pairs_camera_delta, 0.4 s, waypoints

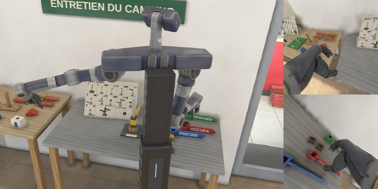R 367 158 1947, 4 90 44, 11 -45 89, 63, tips 15 8 125, 24 86 126, 7 85 126, -10 40 66, -22 39 60. L -657 64 1714, 35 71 61, 47 43 -77, 56, tips 15 -12 125, 24 -82 125, 6 -83 125, -10 -40 66, -21 -40 59. Base. Camera 1938, 3 -88 -48

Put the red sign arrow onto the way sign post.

R: position x=+26 y=+36 z=+15 rotation rx=+1.2 ry=+5.8 rz=+0.5 grip=+1 thumb thumb_x=+0 thumb_y=+0 thumb_z=+0 index index_x=+0 index_y=+0 index_z=+0 middle middle_x=+0 middle_y=+0 middle_z=+0 ring ring_x=+0 ring_y=+0 ring_z=+0 little little_x=+1 little_y=+0 little_z=+0 | L: position x=+0 y=+0 z=+0 grip=+1 thumb thumb_x=+0 thumb_y=+0 thumb_z=+0 index index_x=+0 index_y=-1 index_z=+0 middle middle_x=+0 middle_y=+0 middle_z=+0 ring ring_x=+0 ring_y=+0 ring_z=+0 little little_x=+0 little_y=+0 little_z=+0 | base forward=+0 left=+0 turn_left=+0.0
